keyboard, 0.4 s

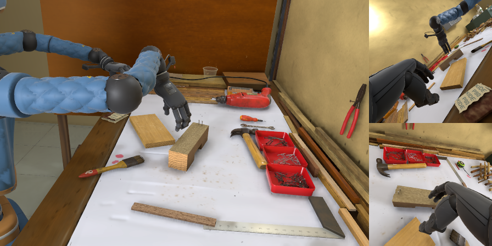R -4 435 977, 2 96 27, 71 18 -68, 70, tips 17 4 124, 28 91 125, 6 90 124, -17 92 121. L -225 441 1280, 47 83 -31, -69 56 45, 40, tips 17 -19 124, 26 -75 124, 6 -75 124, -15 -76 121. Camera 553, 3 42 91, 100 -6 0

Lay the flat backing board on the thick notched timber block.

R> a31 f10 w16 k1 e16 j10 L> d57 f25 s28 e6
